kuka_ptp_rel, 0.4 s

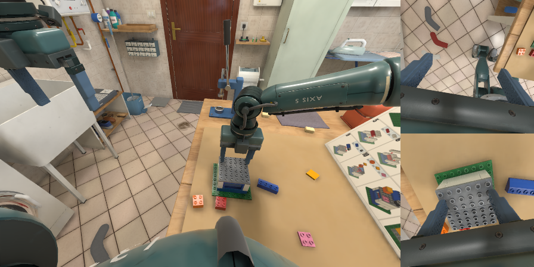R joints 111 18 -118 100 -72 66 71, 432 -49 104, 0 0 -100, 4 -100 0, 70. L joints -6 121 32 113 128 -98 36, 335 329 335, 0 0 -100, 0 -100 0, 110. Torso joints 370. Base. Camera 113 14 485, 74 12 -66, 16 -99 0

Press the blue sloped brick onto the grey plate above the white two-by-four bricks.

R: PTP_REL {A1 4.62, A2 11.84, A3 -2.86, A4 9.22, A5 -1.42, A6 0.87, A7 5.56}
R: GRIP(79.9)
L: PTP_REL {A1 -0.22, A2 -0.01, A3 -0.07, A4 -0.06, A5 -0.12, A6 0.15, A7 -0.10}
